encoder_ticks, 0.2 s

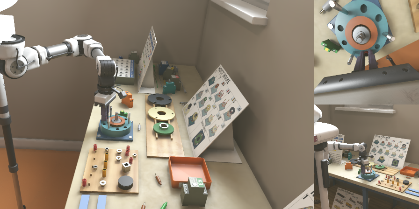R joints -49 95 85 123 84 91 127, 634 -89 59, 0 0 -100, -37 -93 0, 11. Torso joints 608. Base. Camera 692 -1167 684, 13 88 -45, 99 -9 11
1492,3124,3020,3445,3001,3088,3498,11,608,0,0,2048

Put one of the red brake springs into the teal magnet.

1492,3123,3022,3445,3002,3087,3498,17,608,0,0,2048
